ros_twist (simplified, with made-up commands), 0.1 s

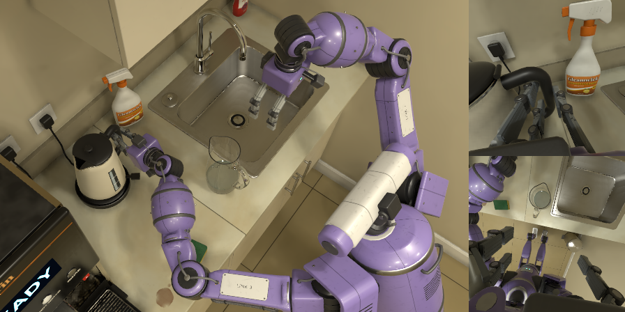R 484 -71 1378, 0 0 -100, 0 -100 0, 128. L 915 126 1041, 94 -9 -33, -9 -100 3, 24. Camera 210 599 2339, 25 -43 -87, -81 -59 7

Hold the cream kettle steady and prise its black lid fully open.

right_twist: {linear: {x: 0.000, y: 0.000, z: 0.000}, angular: {x: 0.00, y: 0.00, z: 0.00}}
right_gripper: {position: 0.128}
left_twist: {linear: {x: 0.000, y: 0.001, z: 0.060}, angular: {x: 0.17, y: -0.01, z: 0.00}}
left_gripper: {position: 0.000}
